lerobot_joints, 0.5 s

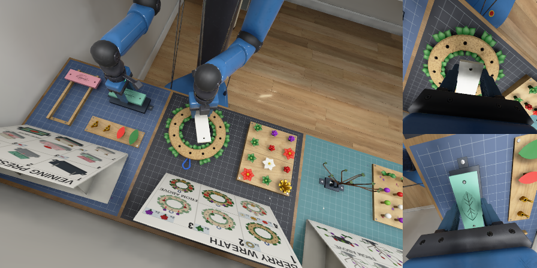R joints -15 7 101 0 -107 93, 458 -114 65, -1 0 -100, 98 22 -1, 50. L joints -5 -5 120 0 -115 42, 387 189 98, 0 0 -100, -60 80 0, 50. Torso joints 723. Base. Camera 693 300 758, -33 -9 -94, -50 86 9
{"right_j1.pos": -15.1, "right_j2.pos": 6.5, "right_j3.pos": 100.6, "right_j4.pos": 0.0, "right_j5.pos": -107.4, "right_j6.pos": 92.5, "right_grip.pos": 53, "left_j1.pos": -5.1, "left_j2.pos": -5.2, "left_j3.pos": 120.0, "left_j4.pos": -0.1, "left_j5.pos": -114.9, "left_j6.pos": 41.9, "left_grip.pos": 53, "t1.pos": 722.5, "forward.pos": 0.0, "left.pos": 0.0, "turn_left.pos": 0.0}

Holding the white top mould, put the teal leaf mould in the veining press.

{"right_j1.pos": -15.1, "right_j2.pos": 5.8, "right_j3.pos": 95.3, "right_j4.pos": 0.0, "right_j5.pos": -101.4, "right_j6.pos": 92.5, "right_grip.pos": 42, "left_j1.pos": -5.1, "left_j2.pos": -5.2, "left_j3.pos": 120.1, "left_j4.pos": -0.2, "left_j5.pos": -114.8, "left_j6.pos": 41.9, "left_grip.pos": 42, "t1.pos": 722.6, "forward.pos": 0.0, "left.pos": 0.1, "turn_left.pos": 0.0}
